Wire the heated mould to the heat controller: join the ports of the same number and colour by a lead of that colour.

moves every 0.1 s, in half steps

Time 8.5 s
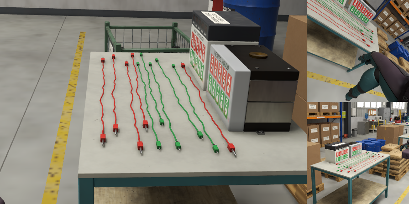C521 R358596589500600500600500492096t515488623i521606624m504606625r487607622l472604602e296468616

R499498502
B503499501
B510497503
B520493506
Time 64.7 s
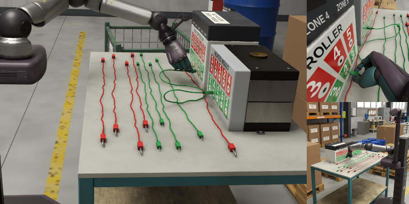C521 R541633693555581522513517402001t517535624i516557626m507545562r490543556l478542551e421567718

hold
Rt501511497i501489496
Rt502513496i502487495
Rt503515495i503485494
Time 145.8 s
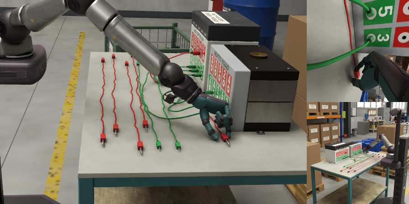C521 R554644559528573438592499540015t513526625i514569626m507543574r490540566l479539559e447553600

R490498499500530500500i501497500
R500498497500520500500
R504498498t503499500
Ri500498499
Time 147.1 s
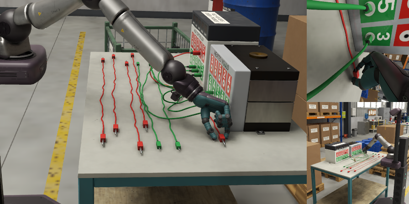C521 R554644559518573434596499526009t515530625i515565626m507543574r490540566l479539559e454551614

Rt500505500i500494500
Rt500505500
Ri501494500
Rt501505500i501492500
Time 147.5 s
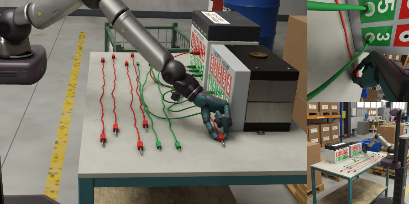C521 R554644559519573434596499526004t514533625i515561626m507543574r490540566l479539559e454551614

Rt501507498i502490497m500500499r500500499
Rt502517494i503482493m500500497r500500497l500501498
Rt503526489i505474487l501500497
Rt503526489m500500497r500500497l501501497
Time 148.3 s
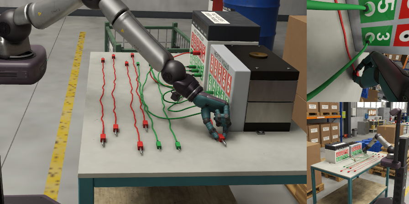C521 R554644559519573434596499526001t514535624i516559626m507544568r490540560l479540554e454551614

Rm500500497r500500497l500500498
R496498499
R484484500m500500497r500501498l500501498
R467464499499498502500
R434450497497490503500t504520492i504479492m500500497r499501498l500501498
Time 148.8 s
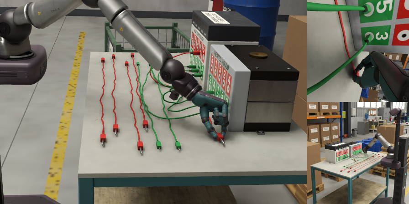C521 R552642559519573434596499527001t514535624i516559626m507544565r491541558l479541552e452549614

R402448499495478506500t503513496i502487496m500501498r499501498
R378454499492468509500l500501499
R368454502490460512500t504515495i498483493m500501499r500502499
R367456503487458515500t505519493i502480492
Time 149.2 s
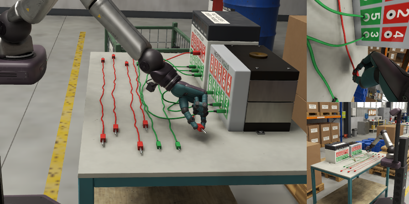C521 R534635558525571435591505540002t514535624i516559626m507545563r490542556l478542551e435535599

R367458503486458520500t505521492i504478491
R368460502488458524500t504524491i504476490
R370460503488460527500t504526489i501473487
R374458504490460528500t507525490i496474487
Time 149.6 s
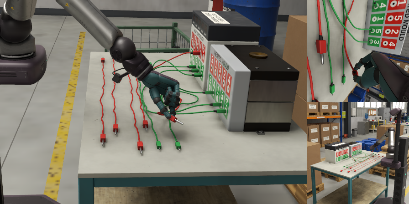C521 R513628558532570436578519559000t511536624i520558626m507545562r490543556l478542551e411527588

R379456508492458528500t510525490i501474488e373474474
R388450518494458526500i504475489e379476485
R397442529495456525500e389476498
R422430549496456520500
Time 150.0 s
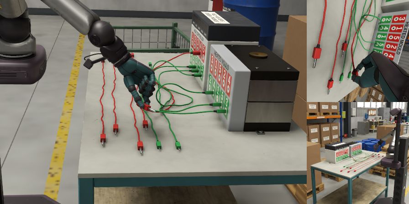C521 R496622560535572440561531573002t518534625i516558626m507545562r490543556l478542551e391522585

R449422567496454517500
R493426577497454513500
R534440575498452509500t502527488
R575462563500452503500
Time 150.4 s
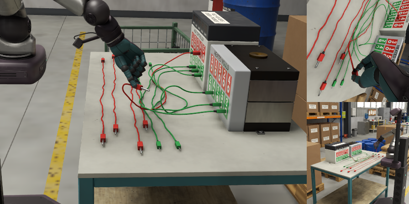C521 R491609572545574449534539586002t518535625i517559626m507545562r490543556l478542551e383520587

R602480549503452500500
R620496538504454495500t502523491i503476490
R628506531504456493500t502518494i502481493
R627514526505460488500t501512496i501487495
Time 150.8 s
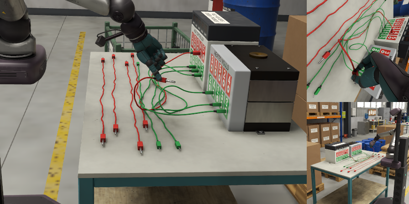C521 R507607579556574462513537592002t517535624i516559626m507545562r490543556l478542551e396530578

R625516522505462488500
R614518517505468488500
R602518512503474490500
R589520506504482493500
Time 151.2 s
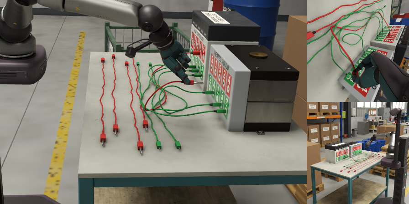C521 R530610584567571479494534594003t517534625i516559626m507545562r490543556l478542551e413545574

R578520503502486494500
R568522500501490496500
R560520500498492499500
R541514501
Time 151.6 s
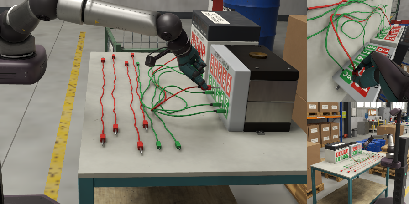C521 R542614584570569484488533594003t517534625i516559626m507545562r490543556l478542551e425555576

hold
hold
hold
Rt500513496i502487496
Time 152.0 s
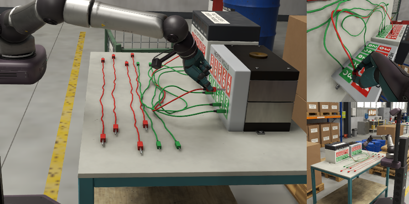C521 R545615584570569485487534593003t517534625i516559626m507545562r490543556l478542551e429557578

hold
R499496502498498499500
R500496500497490500500
R502494501495484503500
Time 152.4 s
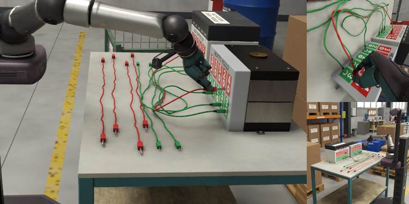C521 R546615584571569485486534593003t516534624i516559626m507545562r490543556l478542551e429557578

R503496500493480505500
R502496501495482503500
hold
hold
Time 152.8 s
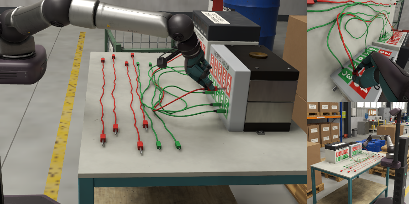C521 R546615584570570490476536590003t516534624i516559626m507545562r490543556l478542551e432559580

hold
hold
R500498500500504500500
R500498500500508500500
R504498501
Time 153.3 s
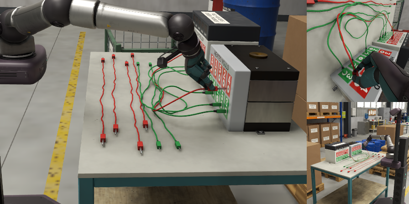C521 R546614584570570489477536590003t516534624i516559626m507545562r490543556l478542551e433559580

R506498502
R509498502
R510498503
R515498504
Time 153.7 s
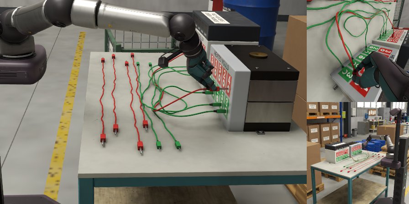C521 R548614584570570488479536591003t516534624i516559626m507545562r490543556l478542551e434559581

R517498504t500513496
R514498502
hold
hold
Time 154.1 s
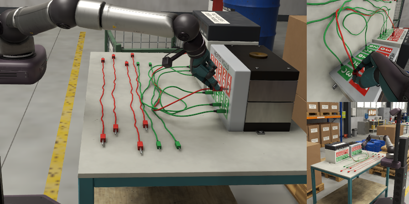C521 R550614584570571488478536591003t515534624i516559626m507545562r490543556l478542551e437560583

Rt501515495i503484494
R500498503t501518494i503481493
Rt502520493i504479492
R505498504t503530487i506471486m500500501
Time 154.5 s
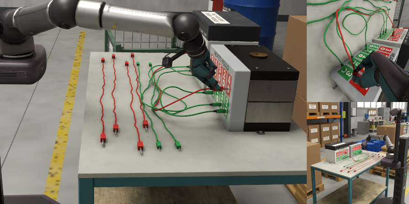C521 R550614584570571488479536591002t515535624i516559626m507545562r490543556l478542551e437561583

R512498502t504536483i507465481
R519498503t504535482i505465480
R527496502
R530494499m500500499
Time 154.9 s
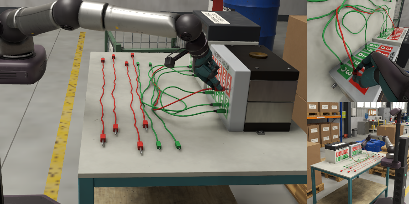C521 R553615584570571488478536591001t515536624i516559626m507545563r490543556l478542551e440562585

R530494499
R534496500
R537498502
R531498503
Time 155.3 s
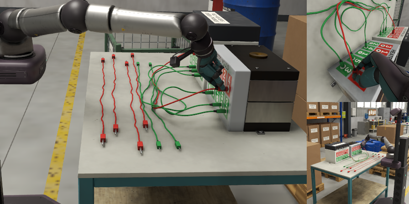C521 R556614584569571489478536591000t518539623i516561626m507545562r490543556l478542551e445566590

R522498502
R513498503
R502500504
R495502506
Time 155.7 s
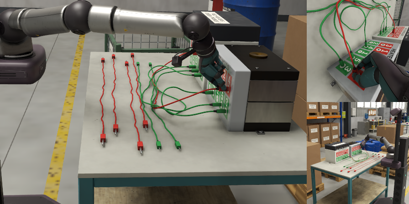C521 R557614584569571488478536590000t519540622i516562627m507545562r490543556l478542551e446566591

hold
hold
hold
R500500506
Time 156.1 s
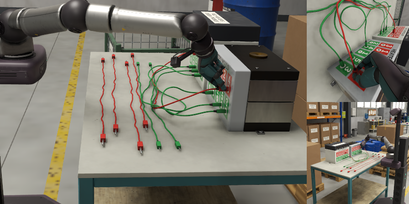C521 R556614584570570488479537591000t518539623i516562626m507545562r490543556l478542551e444565589

hold
Rt501524489i505470486
Rt500508497i501489497
Rt500499500i500501500
Rt500497500i499503500
Rt500496500i500505500
Rt498491501i499506499m500499505r500498504l500498504
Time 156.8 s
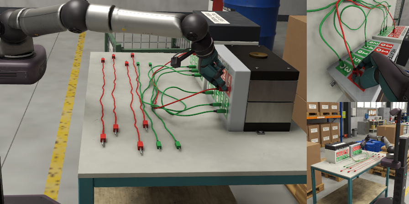C521 R557614585570570488479536591005t518535623i515565626m507545562r490543556l478542551e444565589

Rt497490501i500504499m500499504l500499503
Rt497493501i500501499m499499509r500498507l501498506
Ri500499500m499500507l500500503
Rt499500500m500500503r500500504l500500503
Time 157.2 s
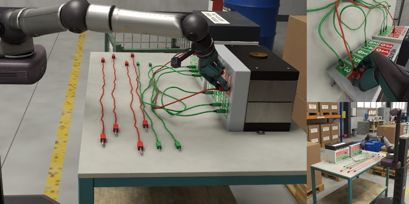C521 R557614585570570488479536591015t515526624i515568625m506543570r490541562l478540556e444565589

R493494502m500500502r500500502l500500502
R476482504m500500502r500500502
R455466507500502500500r500500502
R431450507501510498500m500500502l501500501
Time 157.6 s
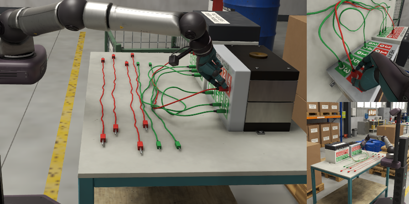C521 R554612585570570488479536591014t515526624i515568626m506543573r490541565l478540558e440561586

R414442509503520497500e390416447
R407444505505532494500
R406454500508540494500l500499501
R417472487509544492500
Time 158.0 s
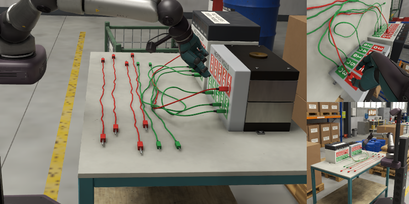C521 R540603585569569479494535594014t515527624i515568626m506543574r490541566l479540559e421547578

R430490475511546493500
R441504464509546492500
R449512458509546492500
R455516451511546491500
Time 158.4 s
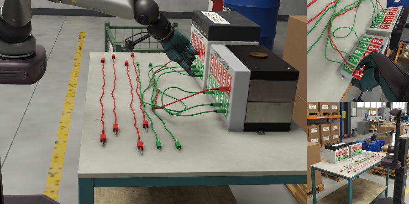C521 R530603580565568466518530594014t515527624i515568626m506543574r490541566l479539560e407538576

R458520447511548491500
R461522444509548492500
R463524445509548492500
R463524445508548491500
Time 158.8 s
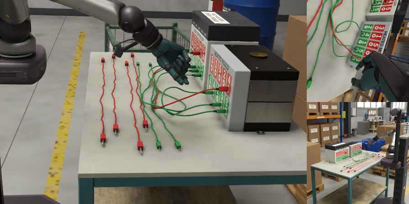C521 R523607569556567452547522585014t515526624i515568626m506543574r490541566l479539560e401533578

R464524444508548491500
R464524444508548491500
R465524442509548492500
R465526445509546492500
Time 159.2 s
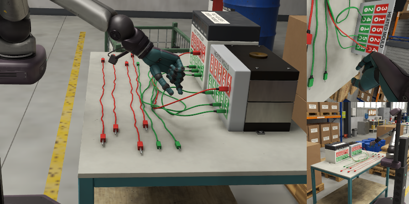C521 R517611559544567441570515570014t515527624i515568626m506543574r490541566l479539560e400528582

R465526445509546492500
R467532449509548492500
R470534449508548491500
R475542455508548491500
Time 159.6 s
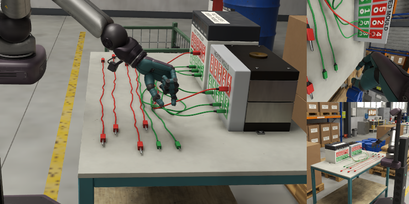C521 R512617550531569435586508550014t515527624i515568626m506543574r490541566l479539560e405524588

R478548461508548491500
R483564473509548492500
R490574484508546494500
R495574493505538494500
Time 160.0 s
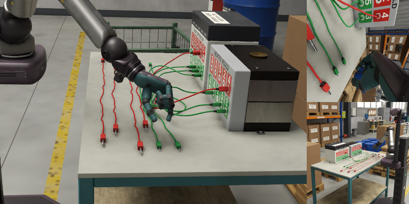C521 R508627544516572433597502525014t515526624i515568626m506543574r490541566l479539560e417524595

R497560497504530495500
R497538500
R497518500501510498500
hold
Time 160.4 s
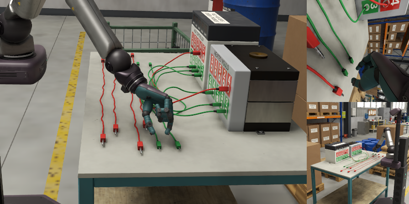C521 R508635543508573432599499512014t515527624i515568626m506543574r490541566l479539560e426527599

R499500502
hold
hold
R497520503499500502500t500502500i500496499
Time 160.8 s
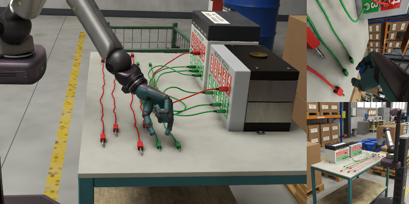C521 R508635543508573432599499511014t515527624i515568626m506543574r490541566l479539560e427527599

R497540503t501507499i501491498m500501499r500500499l500500498e516526484
R497552503t500502500i500496499m500501500r500499500l501500500e520534480
R499546502t500499500i500502500m500500501e515532479
R499530502r500500501l500500501e510522488
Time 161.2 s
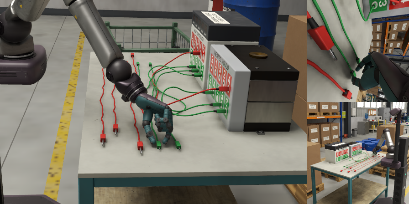C521 R508643544507573432599500511010t515529624i516564625m506543574r490540566l479539559e429532597

Rm500500501e506512492
hold
R499500502500502500500t500503500i500499500
Rt501507499i501495499m500500497r500500498l501501498
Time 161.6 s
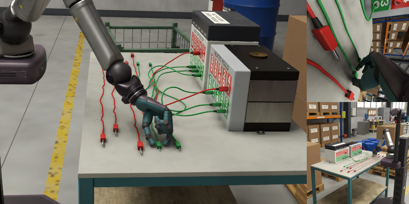C521 R508644544507573432599500510010t515529624i515565625m506544574r490540566l478539560e430533596

Rt501512497i501490497r500500497
Rm500500497l501500497
R496500502t500504499i500496499m500500497r500500497l501500497
Rt500494502i499506502m500500497r500500497
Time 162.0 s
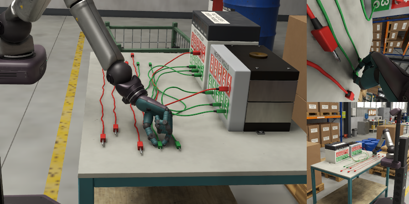C521 R508644544507573432600500510001t515535623i516560623m507544570r490540562l479539556e431533597

Rt501498501i500502501m500500497l500501498
Rt501503499i500497499m500500497r500501498
Rt501509498i501491498m500500497r500501498l500500498
Rt501511497i501490497m500500497r500500497l500500498
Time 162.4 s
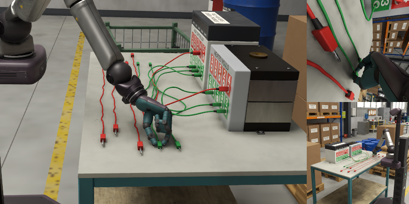C521 R508644544507573432600500510001t515536623i516559624m507544567r491541560l479540554e431533597

Rt502511497i502490497m500500497r499501497
Rt502512496i502488496l500501498
Rt502514495i503486495m500501498
Ri502486495r500501498
R496496502t502515495i503485495m500501499l500501499
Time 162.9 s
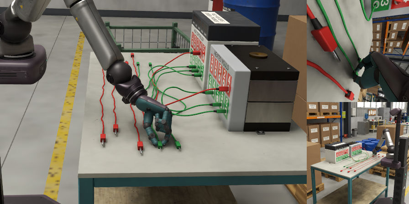C521 R508644544507573432600500510000t515537623i516559624m507545564r490542557l478541552e430533597

R492474506500496500500r500501499
R484448516499494502500i503484494
R462426536496484502500t501513496i501486495m500500499
R437420562495474503500t501507498i500492497r500501499e406426510
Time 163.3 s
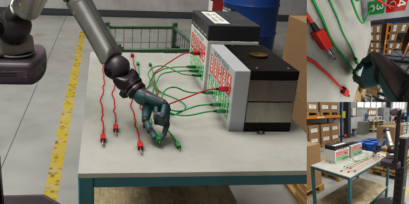C521 R506638546509572431599501513000t515537623i517558624m507545563r490543556l478542551e426527599

R420420579492466506500t501505498i500494498e384422510
R417422592489462507500t502508498i501492498
R425428605486460507500t502510497i501490497
R436436616484460507500t502512496i502488496
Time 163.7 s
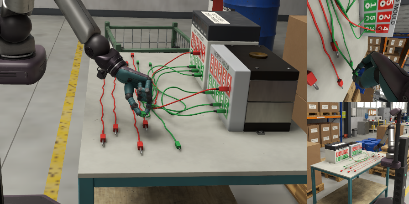C521 R493625560520569430594505533001t515536624i516558625m507545562r490543556l478542551e408515602

R449444627481460507500t502514495i502486494
R459452633476460506500t502516494i502485493
R468458638475462505500t502517494i502484493
R477462640476462504500
